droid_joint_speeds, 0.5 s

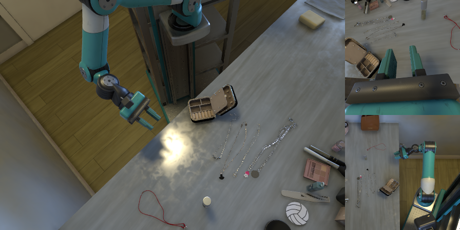R joints 68 53 107 -70 18 109, 600 -370 973, 76 51 -42, 53 -85 -7, 29. Torso joints 702. Camera 944 -364 1637, -46 8 -89, 36 93 -10

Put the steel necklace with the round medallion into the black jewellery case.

[-0.59, 0.13, -0.32, 0.13, -0.01, 0.17, 0.78, 0.000]
